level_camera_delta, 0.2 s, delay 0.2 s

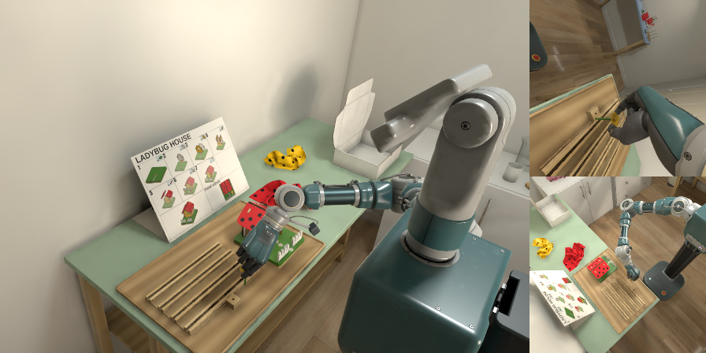R 5 781 756, -44 89 12, -26 0 -97, 11, tips 15 29 124, 15 67 125, 6 44 64, -10 41 57, -21 41 52. Base. Camera 903, 4 54 84, 100 -7 0

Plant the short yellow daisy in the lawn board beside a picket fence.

R559460573500499500489t500510497i502488497m500501499r499501499l500501499 B500500500
